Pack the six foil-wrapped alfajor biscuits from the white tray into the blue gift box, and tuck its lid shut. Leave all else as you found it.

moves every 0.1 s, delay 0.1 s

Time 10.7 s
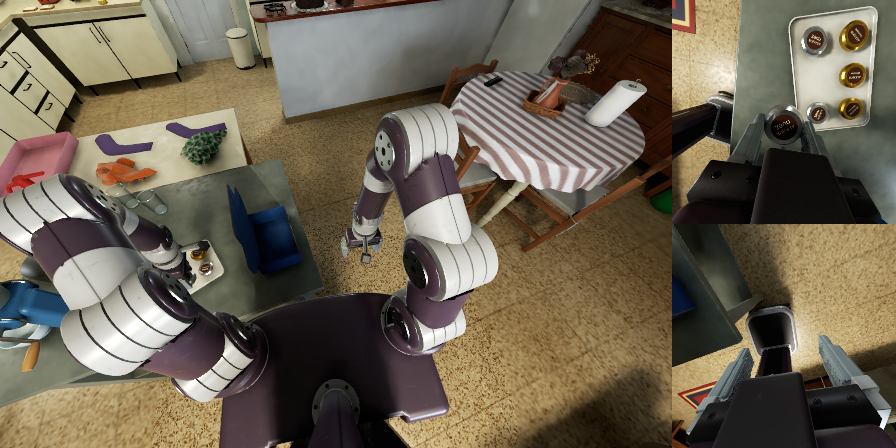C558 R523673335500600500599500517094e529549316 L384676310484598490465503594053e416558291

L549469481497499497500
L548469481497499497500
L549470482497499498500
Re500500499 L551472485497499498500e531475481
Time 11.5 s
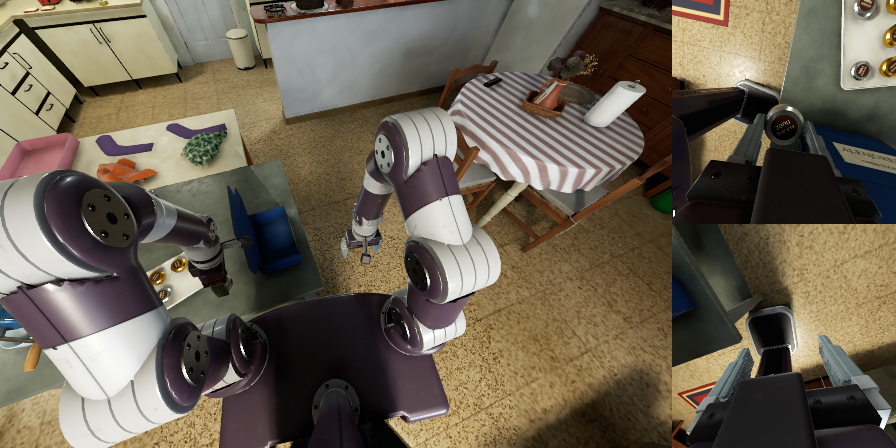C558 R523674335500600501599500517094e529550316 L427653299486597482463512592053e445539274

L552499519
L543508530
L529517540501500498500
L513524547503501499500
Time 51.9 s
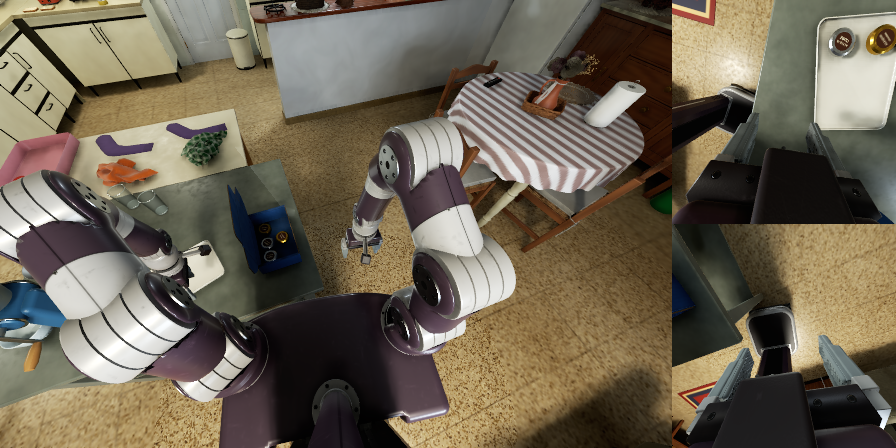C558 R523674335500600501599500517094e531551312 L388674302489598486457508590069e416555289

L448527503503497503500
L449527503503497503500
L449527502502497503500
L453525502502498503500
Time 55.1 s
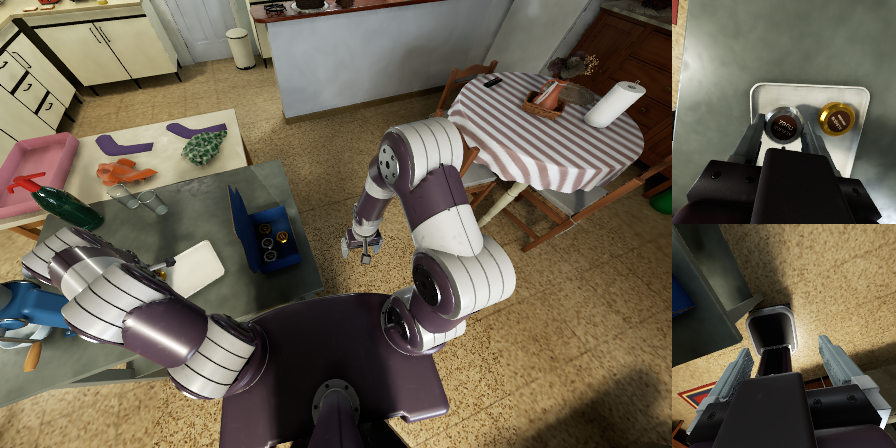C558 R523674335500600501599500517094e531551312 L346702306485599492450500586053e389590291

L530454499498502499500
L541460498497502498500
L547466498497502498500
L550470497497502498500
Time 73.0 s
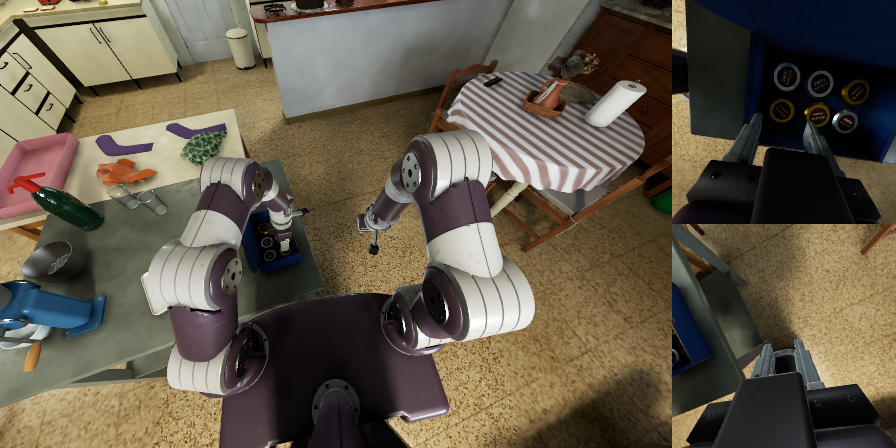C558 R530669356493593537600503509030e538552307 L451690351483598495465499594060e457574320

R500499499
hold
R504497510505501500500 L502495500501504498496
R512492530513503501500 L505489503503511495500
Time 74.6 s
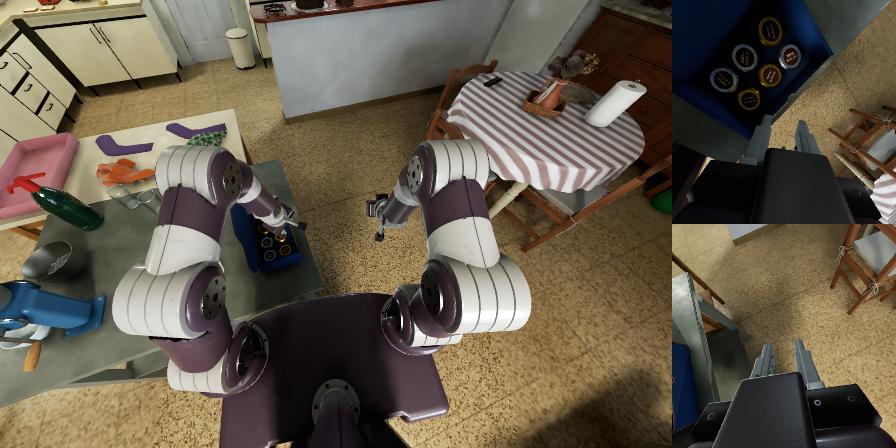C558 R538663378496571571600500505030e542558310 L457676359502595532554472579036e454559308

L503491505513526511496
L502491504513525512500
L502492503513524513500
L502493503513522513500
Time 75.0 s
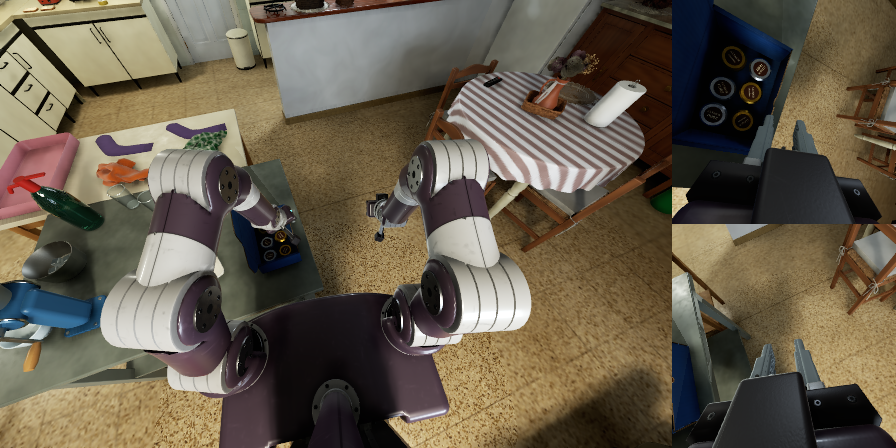C558 R538663378496571571600500505030e542558310 L459671362504587550586472542030e454558305

L502493503512521514500
L501494502511519514500
L501496501511516513500
L500496502510514512500
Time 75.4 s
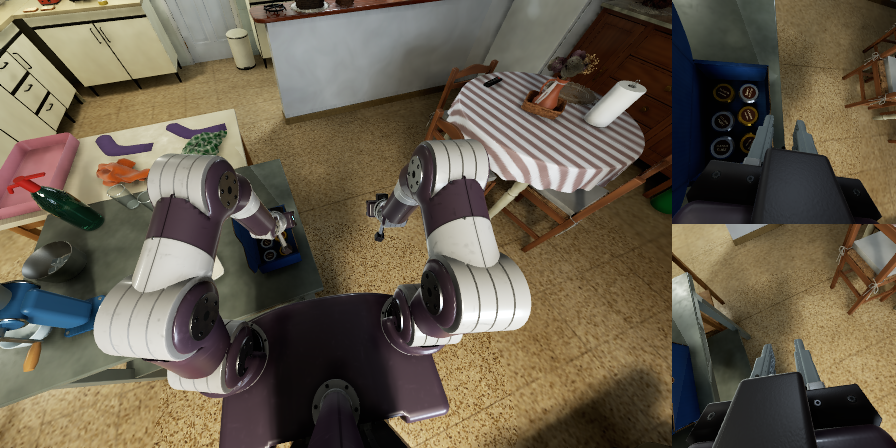C558 R538663378496571571600500505030e542558311 L460669363506578563599486509030e455559304

L500497501508512510500
L500498500505507506500
hold
hold
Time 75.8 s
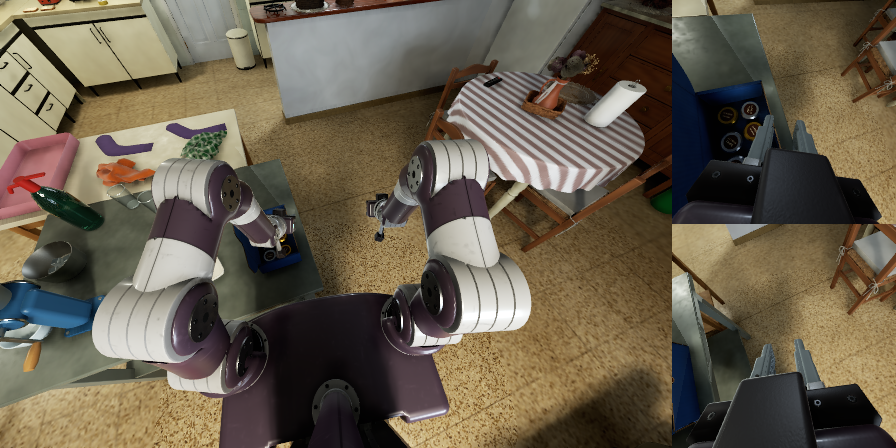C558 R538663378496571571600500505030e542558310 L460668364506571570600500491030e454561304

hold
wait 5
B500498503
B501494509
R500499499 B501489516
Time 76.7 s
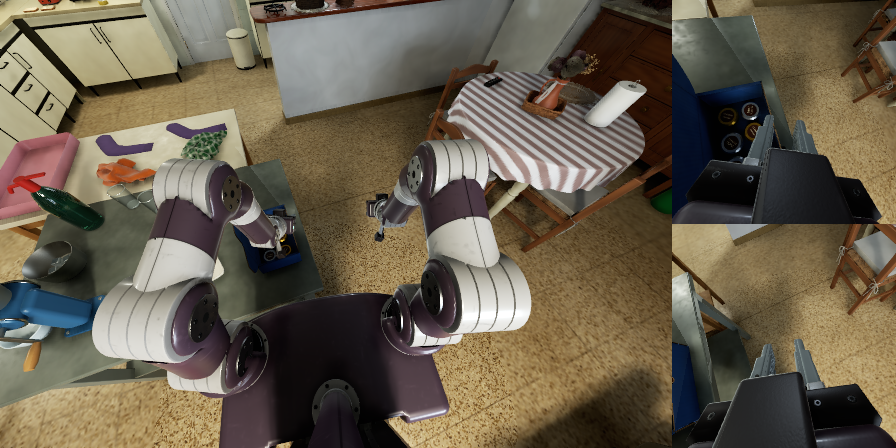C558 R538663378496571571600500505030e542558311 L460668364506571570600500491030e455561304

B502484522
B502479528
B503475534
B504471540
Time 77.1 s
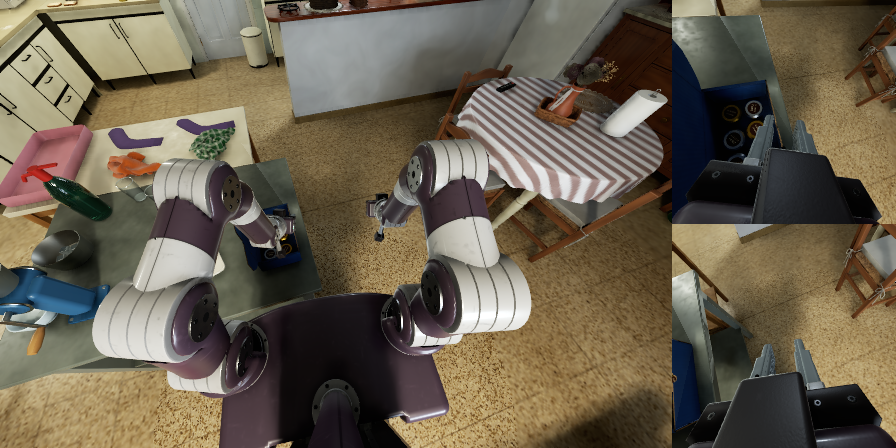C558 R538663378496571571600500505030e543558312 L460668364507571570600500491030e456561304

B505468546
B505464551
B505460556
B506456561
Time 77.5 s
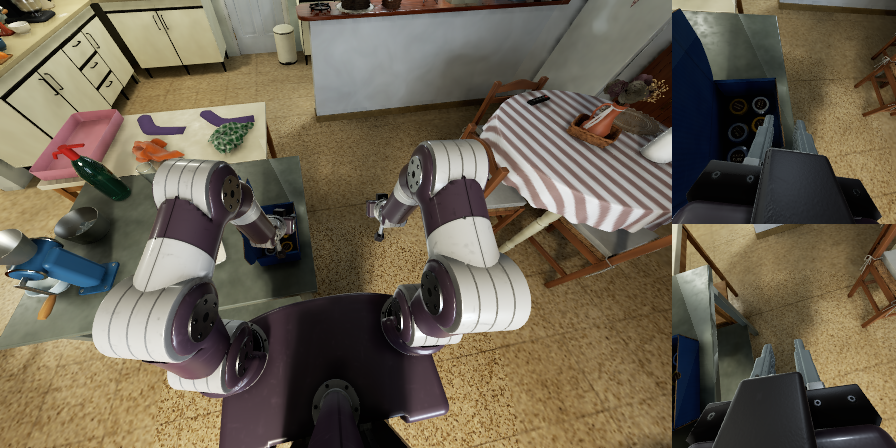C558 R538663378496571571600500505030e542558311 L460668364507571570600500491030e455561304

B507454565
B508450570
B509448574
B509446577
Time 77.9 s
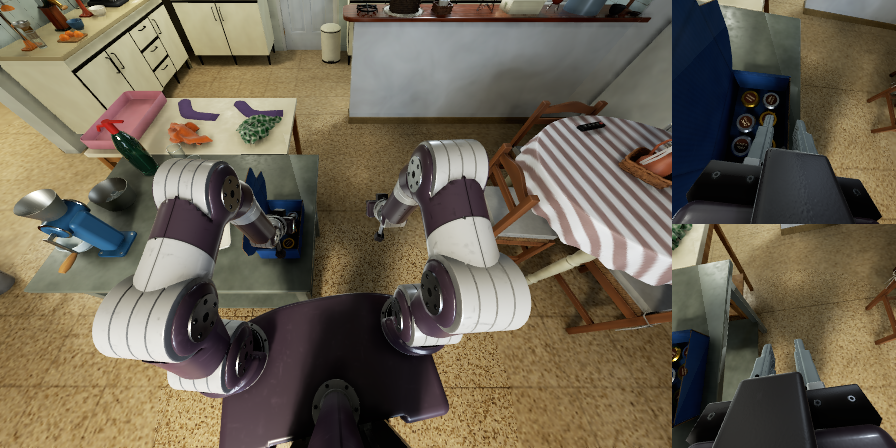C558 R538662378496571571600500505030e543558313 L460668364506571571600500491030e456561304

B509443580
B510441583
B510440585
B510439586
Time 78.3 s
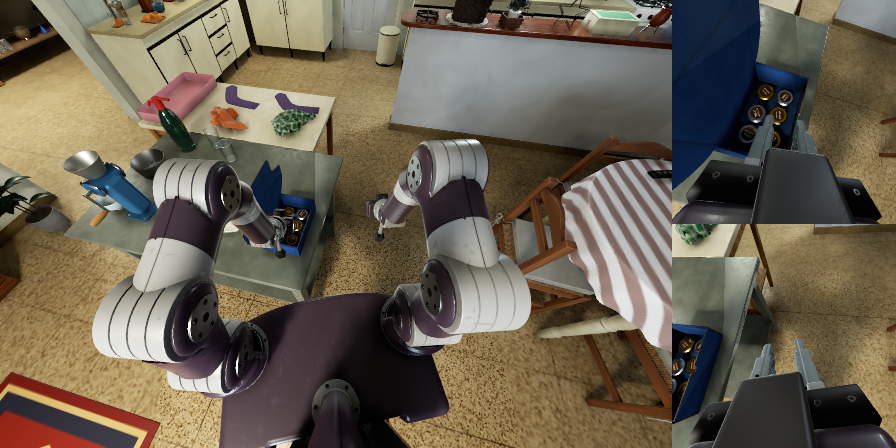C558 R538662378496571571600500505030e542558311 L460668364507571571600500491030e455561304

B511438587
B511437589
B511437588
B511437588
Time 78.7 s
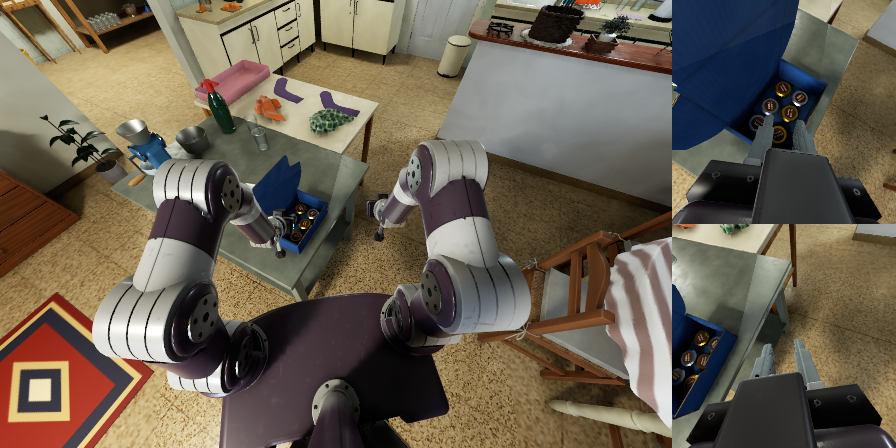C558 R538663378496571571600500505030e542558311 L460668364506571571600500491030e454561304

R499499499 B511437589
B511439587
B510440585
B510441583
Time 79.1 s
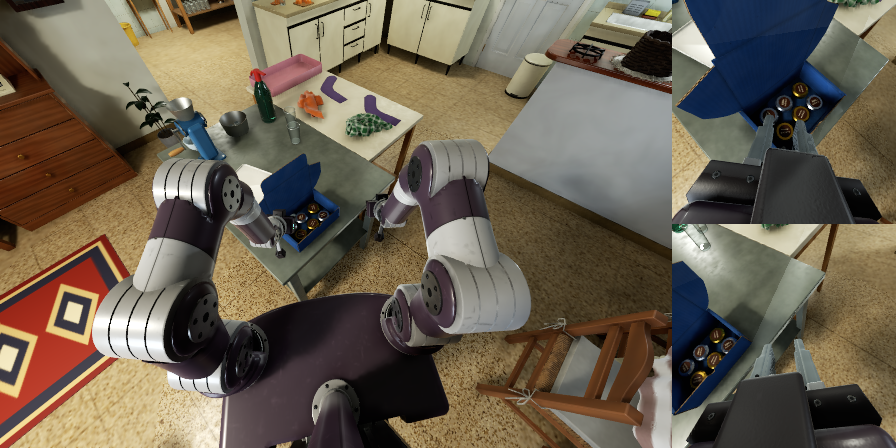C558 R538663378496571571600500505030e542558313 L460668364506571570600500491030e455561304

B510443580
B510444579
B509446576
B508449572
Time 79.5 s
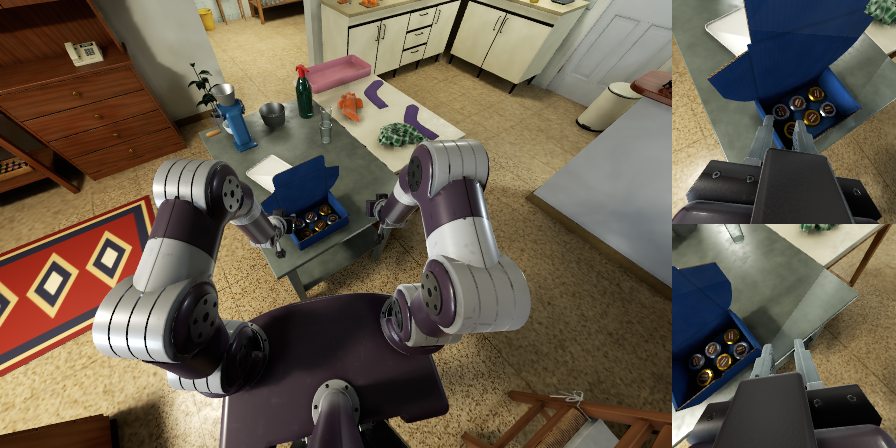C558 R538663378496571571600500505030e543558313 L460668364506571570600500491030e456561304

B507452568
B506455563
B506458558
B506462554
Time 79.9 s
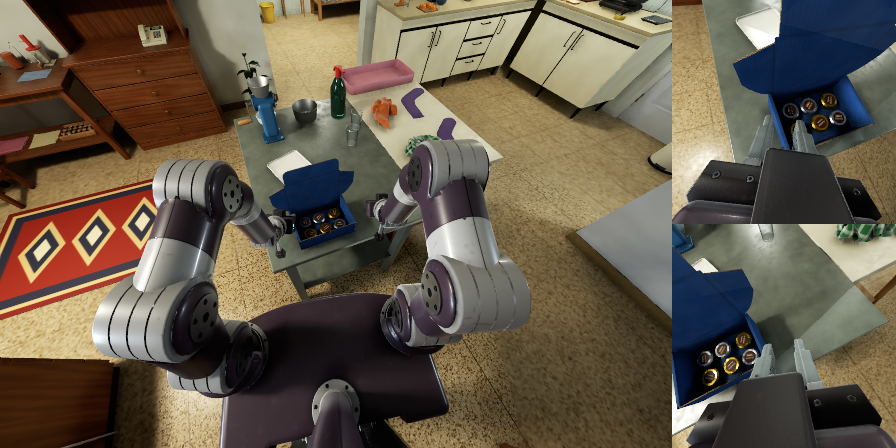C558 R538663378496571571600500505030e541558311 L460668364506571570600500491030e454561304

B505466549
B504469543
B503473537
B503478531
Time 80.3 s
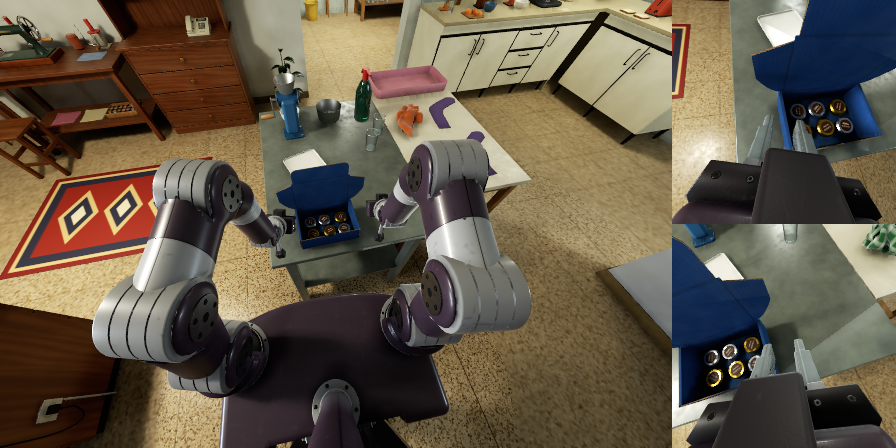C558 R538663378496571571600500505030e542558311 L460668364506571570600500491030e455561303

B502483525
B501487519
B501491513
B501495506
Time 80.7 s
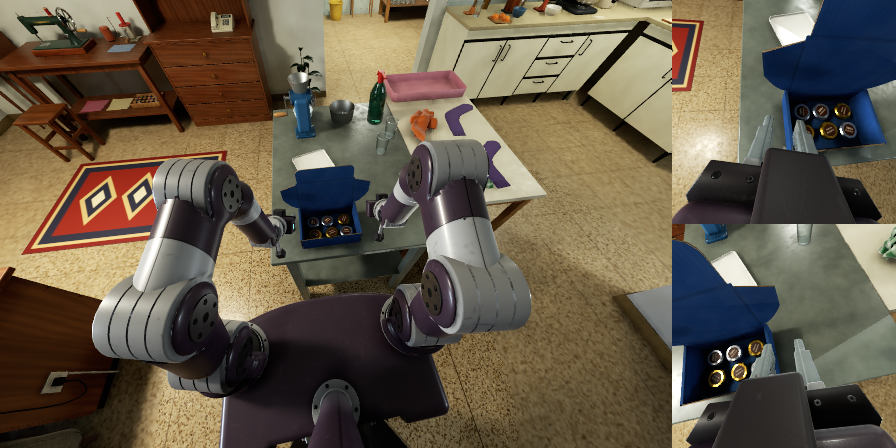C558 R538663378496571571600500505030e541558310 L460668364506571570600500491030e454561304

hold
hold
hold
R499498500500497500500 L499498500500502500500
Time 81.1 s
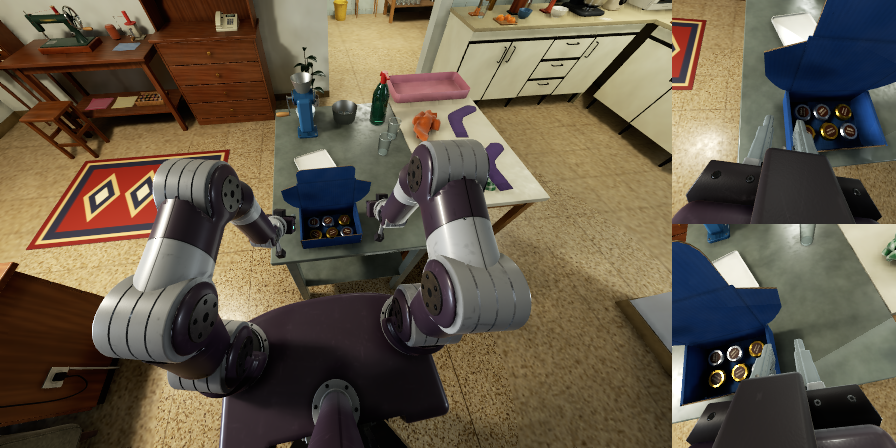C558 R538663378496571571600500505030e541558310 L460668364506571570600500491030e454561304

R500497503499493499500 L498496503499506501500
R501495507498486498500 L497493507498511502500
R500493509498480497500 L495490509498515503500
R501491510497476497500 L493488511497518503500
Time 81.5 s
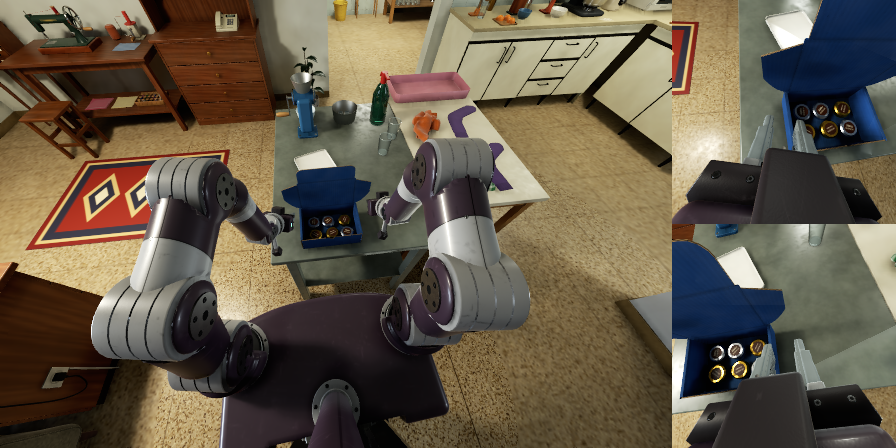C558 R538662380490572569599499516030e544557311 L459667366511572569598501483030e452560304

R501490510496474497500 L492487512496521503500
R502490511496473496500 L491486512496523504500
R502490511497472496500 L491486512496523504500
R502491510497472496500 L491486512496523504500
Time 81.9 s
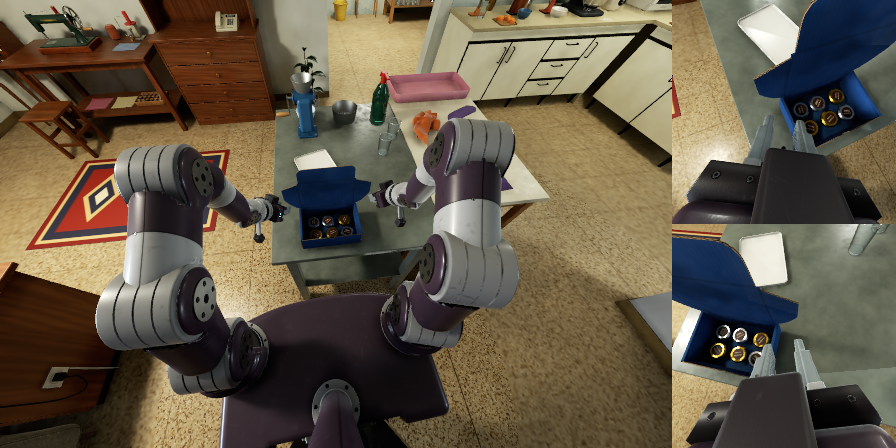C558 R539658385471576558586495550030e551553317 L456661371527576559589504455030e444556306

R502491509497472496500 L491486512497524504500
R503491509497472496500 L492487512497524504500
R502491509496472496500 L493489513496524504500
R501494511496473496500 L495492514496524504500
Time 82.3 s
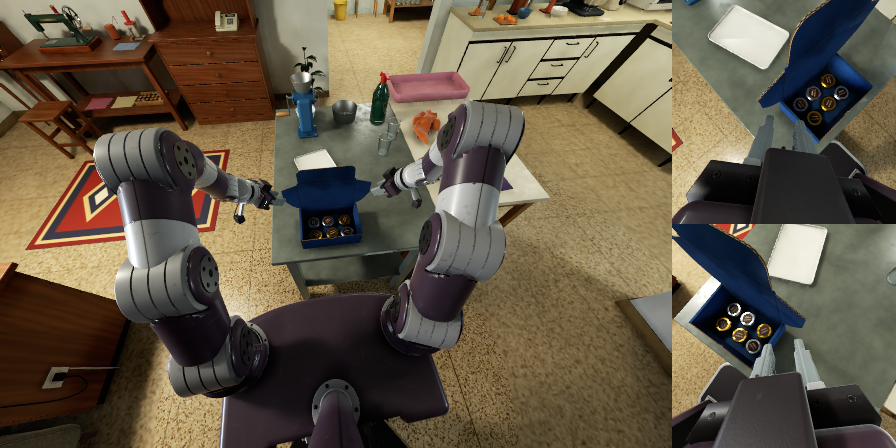C558 R540655388457580542564493577030e556553324 L453656376538580546572506431030e438554310

R499497513497473496500 L496495515496523504500
R496500515497473496500 L498499517496523504500
R494503516497473496500 L500501519496522504500
R491506517497475496500 L503504519497520504500
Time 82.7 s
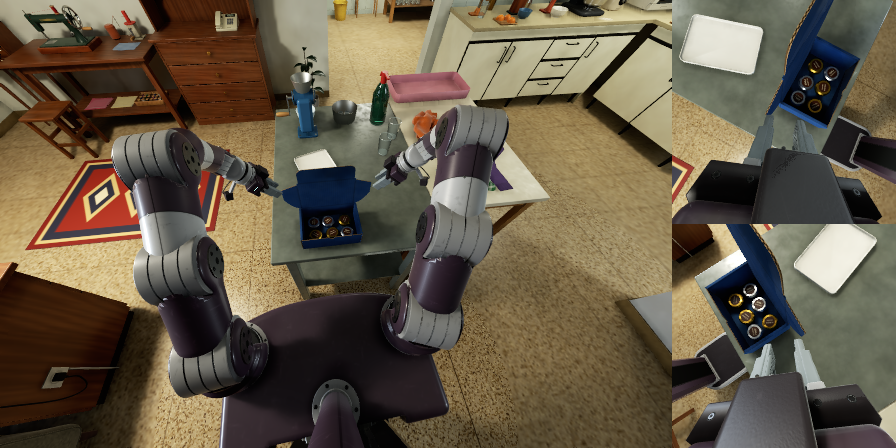C558 R540653394450585519528495596030e557560333 L451653383546585526544504410030e436561317

R490508516497477496500 L504505517498517503500
R492506512498484497500 L503505512499513502500
R494503507500490499500 L502503507499508501500
hold
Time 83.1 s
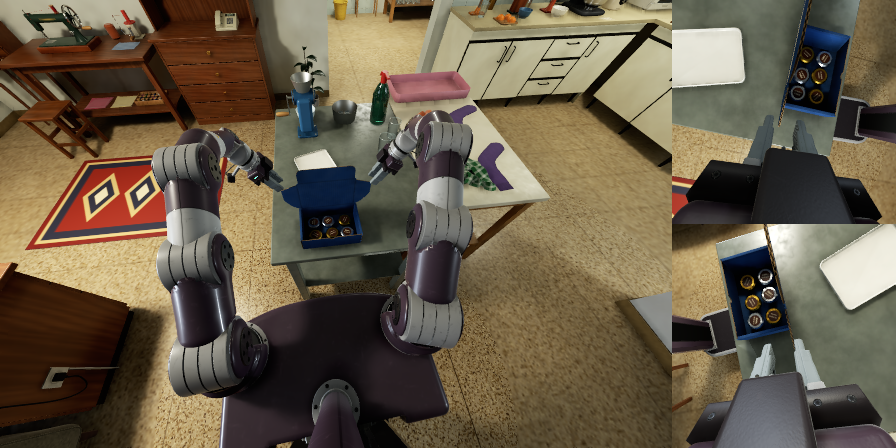C558 R537656401453588497493500600030e555573342 L452655390547588509517501402030e436573325

R499500499 L501499499
R500499498500500500500
hold
hold
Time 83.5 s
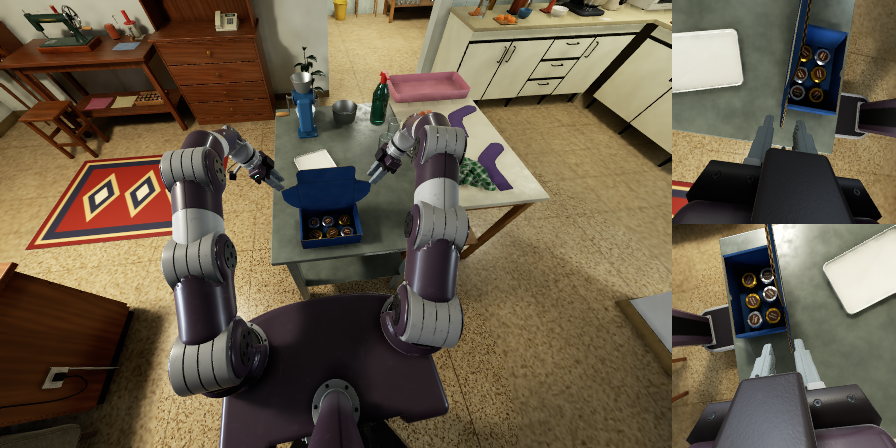C558 R536656402454588494487500599030e554576344 L453656392547588506513500401030e437575327

hold
R499499499
hold
L499499498
hold
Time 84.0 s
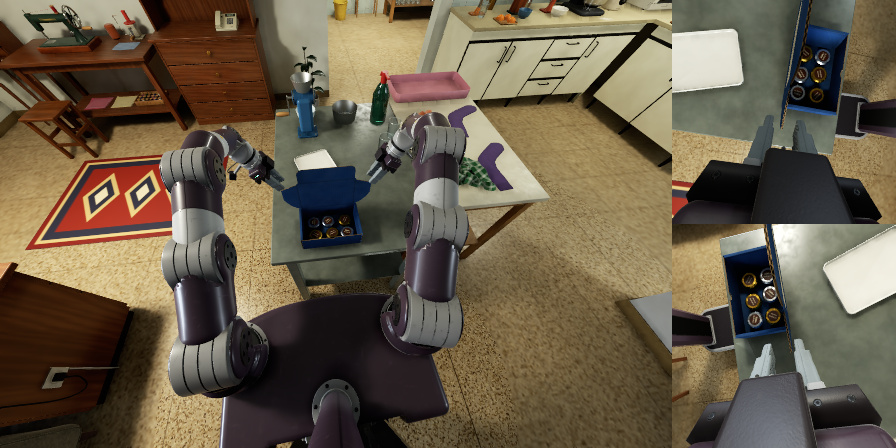C558 R536656402454588494487500599030e554576344 L453656392547588506513500401030e437575327

hold
hold
R497504502500500500497 L502504498500500500497
R493510505 L505511497
R488519504 L509520498
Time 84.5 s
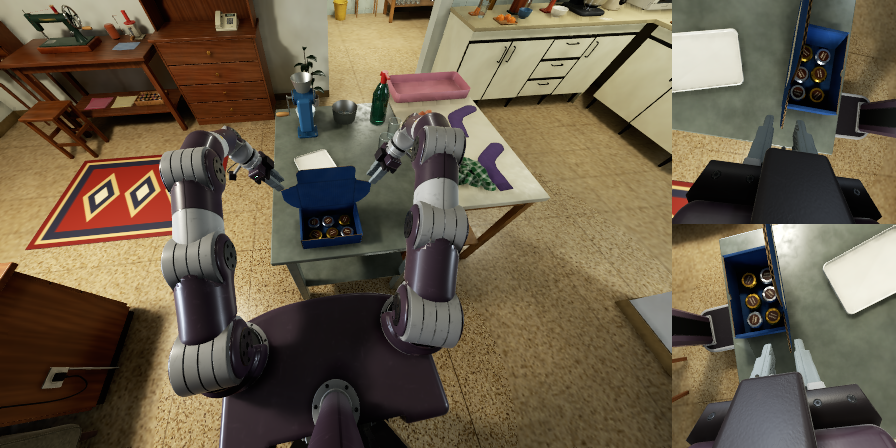C558 R535657403454588494487500599027e554577344 L453657392547588506513500401028e437576327

R485526501501500500497 L512524499500501500497
R486523499 L511521500
R490516498500501500497 L508515499501500500497
R495507498
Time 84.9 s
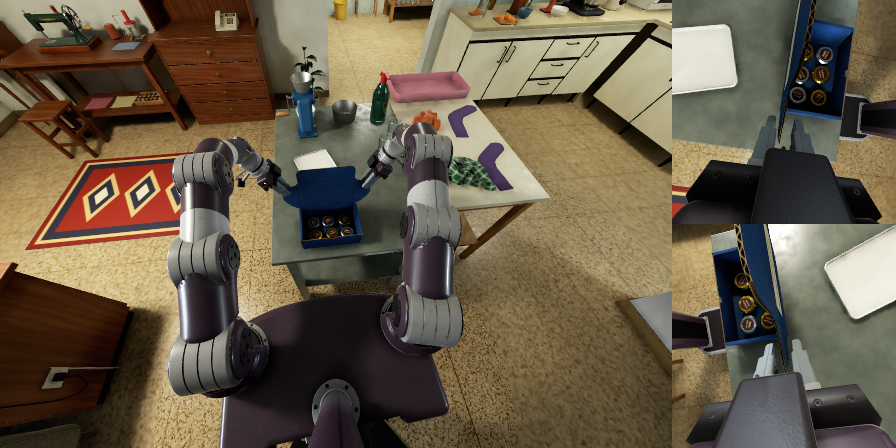C558 R530666404454588494487500599024e551583347 L457666391547588505512499401024e439580329

R498502498501500500497 L501501498500500500497
hold
R500499498500500500497 L500499499500500500497
hold
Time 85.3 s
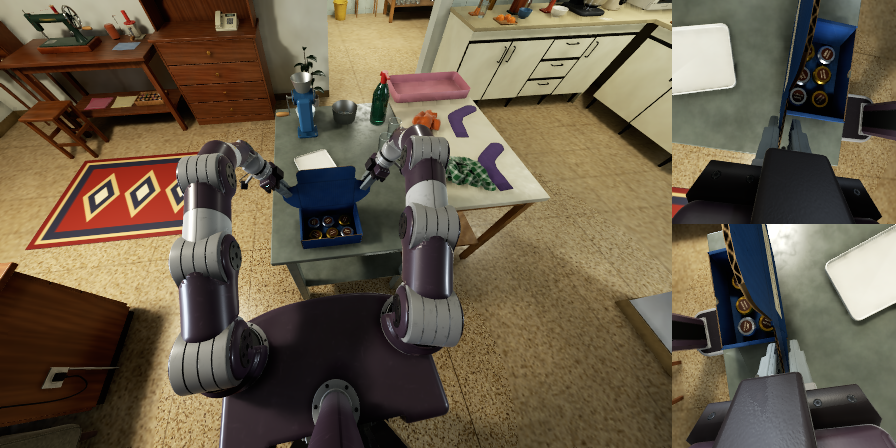C558 R529669404453588494487500599018e551584347 L458668392547588506512500401018e439581330

R500499499500500500497 L500499498500500500497
hold
R500498499500500500497 L500499498500500500497
hold
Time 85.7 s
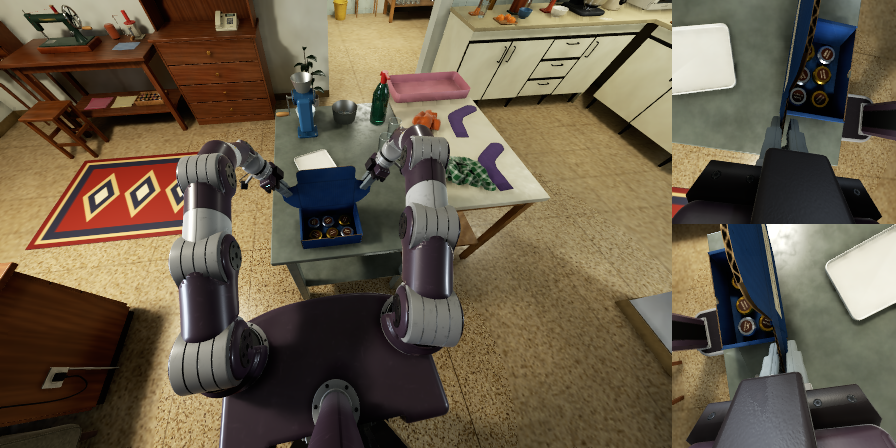C558 R529669404453588494487500599012e551584347 L458668391547588506512500401012e439581329

R500499499500500500497 L500499499500500500497
hold
R499499498
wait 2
R499499497501502500500 L500499498501497500507
